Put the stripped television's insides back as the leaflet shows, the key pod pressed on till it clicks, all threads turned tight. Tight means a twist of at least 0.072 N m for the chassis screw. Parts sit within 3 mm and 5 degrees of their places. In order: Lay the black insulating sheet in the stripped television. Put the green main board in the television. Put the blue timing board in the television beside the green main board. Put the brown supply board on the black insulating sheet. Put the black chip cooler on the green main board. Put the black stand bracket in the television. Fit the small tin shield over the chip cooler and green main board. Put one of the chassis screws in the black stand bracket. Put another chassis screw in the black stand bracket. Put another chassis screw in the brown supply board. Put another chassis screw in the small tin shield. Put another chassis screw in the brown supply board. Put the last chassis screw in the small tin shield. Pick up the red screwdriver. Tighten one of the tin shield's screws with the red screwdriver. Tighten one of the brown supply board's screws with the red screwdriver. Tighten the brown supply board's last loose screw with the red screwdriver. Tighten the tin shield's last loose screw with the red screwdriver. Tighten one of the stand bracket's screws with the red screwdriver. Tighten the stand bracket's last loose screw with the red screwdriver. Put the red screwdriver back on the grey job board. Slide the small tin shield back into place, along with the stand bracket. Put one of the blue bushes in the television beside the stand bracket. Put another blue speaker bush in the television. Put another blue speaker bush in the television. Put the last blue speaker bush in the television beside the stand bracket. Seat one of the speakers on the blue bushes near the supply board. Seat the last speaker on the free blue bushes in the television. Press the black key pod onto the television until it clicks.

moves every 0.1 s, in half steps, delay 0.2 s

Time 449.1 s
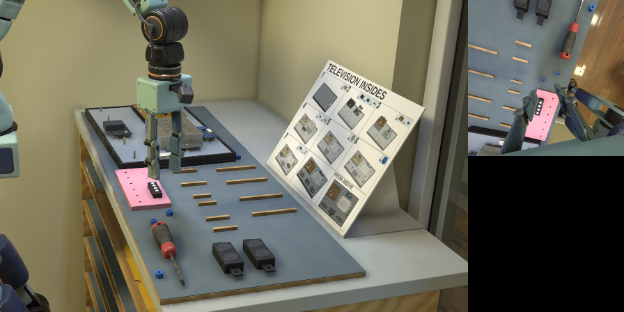C521 R472635576501600500437501422045e413514616

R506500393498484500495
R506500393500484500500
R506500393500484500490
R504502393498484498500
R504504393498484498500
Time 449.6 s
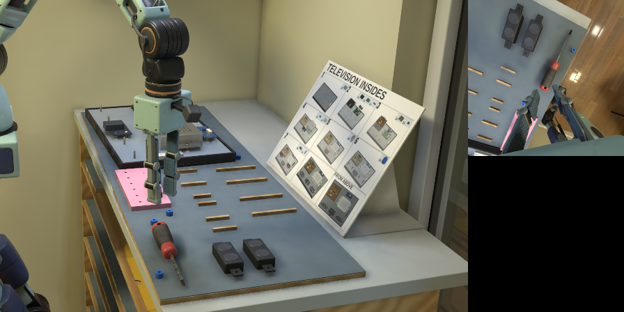C521 R474635547500600501450501413029e423520602

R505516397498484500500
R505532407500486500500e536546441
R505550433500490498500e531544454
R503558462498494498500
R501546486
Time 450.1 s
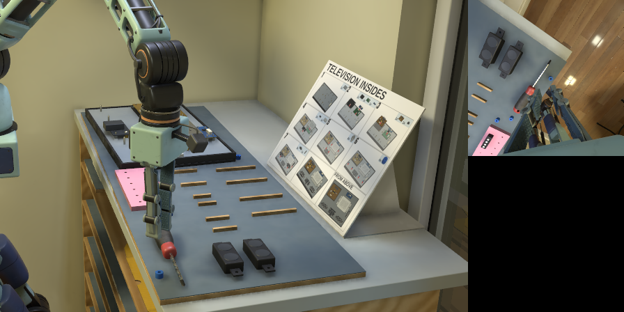C521 R475642521500600501462501407025e432532586

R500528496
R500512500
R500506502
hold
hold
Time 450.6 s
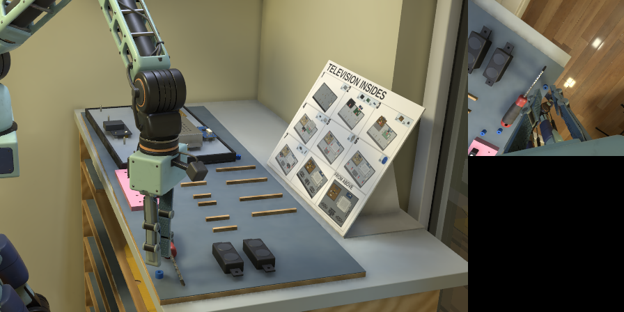C521 R475649519500600500463500407025e434535583

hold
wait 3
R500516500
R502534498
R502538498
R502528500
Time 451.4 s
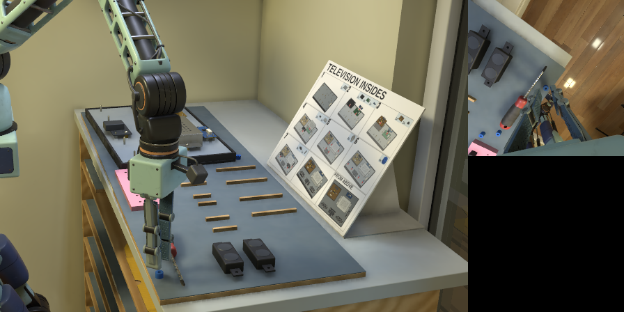C521 R475653519500600500463500407025e435537582

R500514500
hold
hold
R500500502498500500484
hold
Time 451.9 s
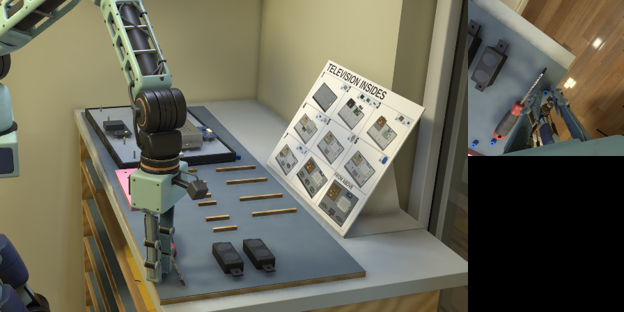C521 R475657519500600500463500407025e436539581

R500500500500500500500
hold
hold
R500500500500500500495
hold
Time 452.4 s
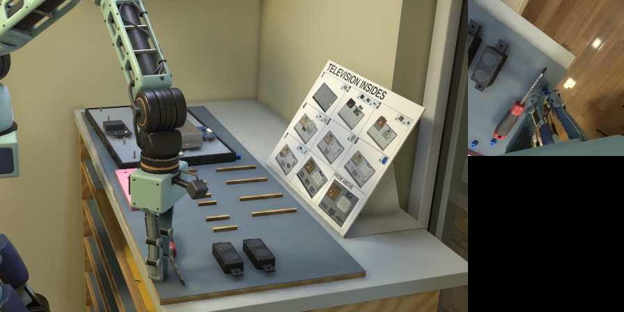C521 R475657519500600499463500407012e436539582

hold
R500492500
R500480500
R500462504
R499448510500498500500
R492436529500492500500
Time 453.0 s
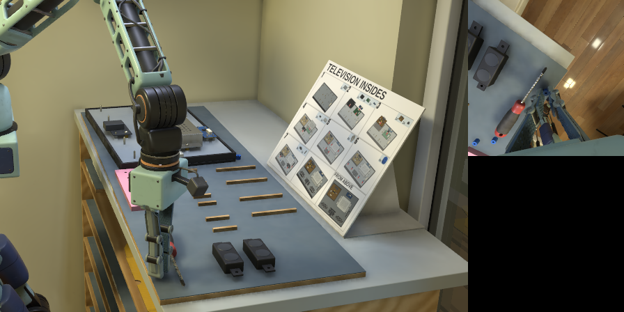C521 R475654519500600499463499407012e435536583

R488436553500488500500
R482452580500484502500
R477476596502482502500
R475492602502482502500
R473498606502482502500
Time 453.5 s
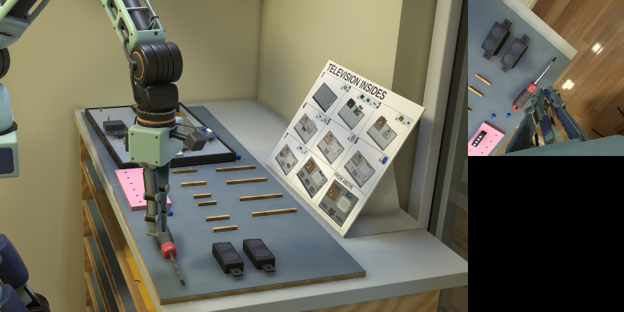C521 R472639533501600499473499404012e424522595

R475500606502482502500
R475500606502482502500
R475500602500482502500
R475500604500482500500e453474541
R475500606502482500500
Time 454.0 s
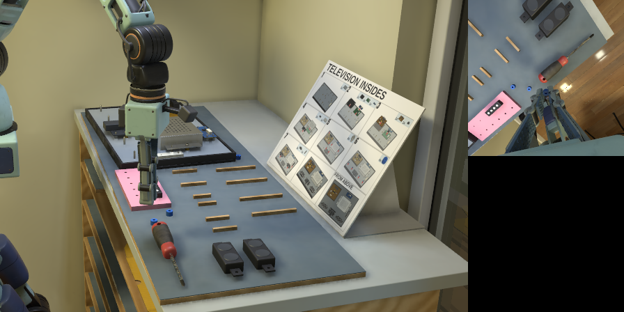C521 R465639562501600499490499401012e411513607

R473500606502480502500
R475500602502482502500
R475500602502482502500
R475500602502482500500
R475500604502482500500
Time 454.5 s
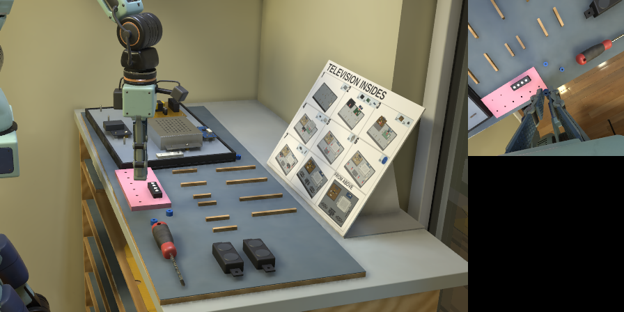C521 R458639594501600499509499400012e398507615

R475498602502482500500
R475498602500482502500
R475500604500480502500
R475500604502482500500
R475500602502482500500
